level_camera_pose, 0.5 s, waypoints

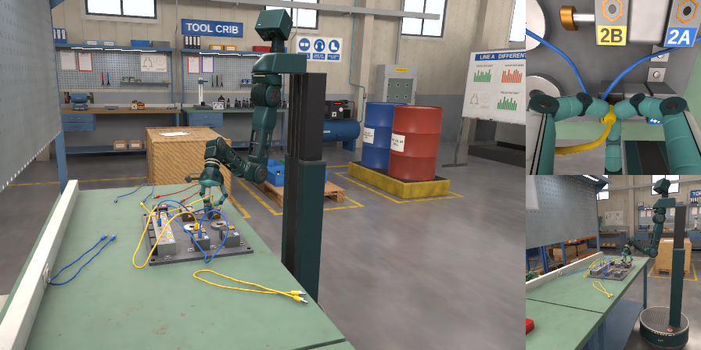R -191 505 1506, 1 100 0, 17 0 99, 7, tips 0 -14 135, 8 5 136, -11 6 137. Base. Camera 1414, 1 24 97, 100 -2 0
R452626626501600500517500599007t500500500i500500500m500500500 B500500500

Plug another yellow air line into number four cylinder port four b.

R452626626501600500517500599010t500518486i476486475m526485474
